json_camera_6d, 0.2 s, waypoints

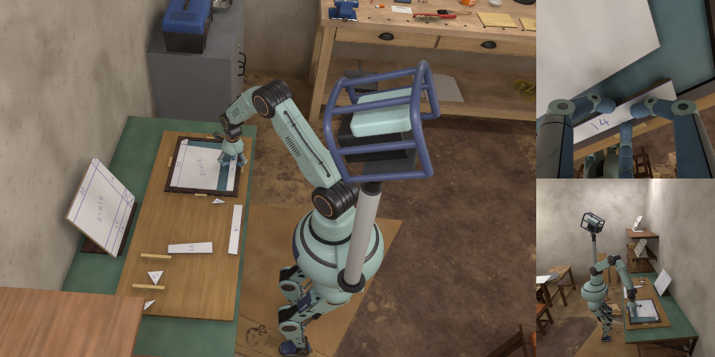R -151 -68 1909, -4 65 76, 89 -32 32, 26, tips 0 -24 133, 14 8 129, -20 13 134. Base. Camera 1443, 6 -65 -76
{"arm": {"position": [-0.151, -0.068, 1.909], "rotation": [-0.455, -0.686, 0.567, 0.890, -0.322, 0.324], "gripper": 0.026, "thumb": [0.000, -0.024, 0.133], "index": [0.014, 0.008, 0.129], "middle": [-0.020, 0.013, 0.134]}, "base": [0.000, 0.000, 0.000]}

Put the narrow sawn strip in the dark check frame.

{"arm": {"position": [-0.150, -0.066, 1.907], "rotation": [-0.455, -0.686, 0.568, 0.890, -0.322, 0.324], "gripper": 0.011, "thumb": [0.000, -0.018, 0.130], "index": [0.014, 0.008, 0.130], "middle": [-0.014, 0.004, 0.128]}, "base": [0.000, 0.000, 0.000]}
